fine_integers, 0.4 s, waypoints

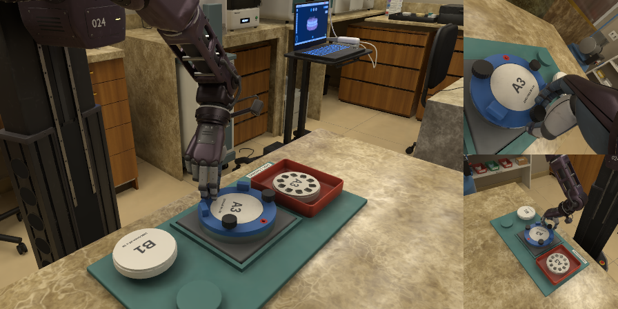R 443 -153 64, -1 2 -100, 18 -98 -2, 33, tips 13 17 104, 20 62 105, 5 62 105, -8 34 53, -18 33 47. Base. Camera 699 -678 427, -34 82 -45, 92 39 0
44291,-15259,6424,-31115,-2791,75,3272,1273,1654,10446,1966,6188,10548,537,6186,10536,-804,3363,5253,-1834,3295,4680,0,0,0

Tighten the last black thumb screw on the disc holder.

44236,-15313,6509,-27597,-14844,125,3260,1293,1666,10448,1986,6226,10545,565,6167,10558,-803,3362,5525,-1817,3291,4823,-6,16,6
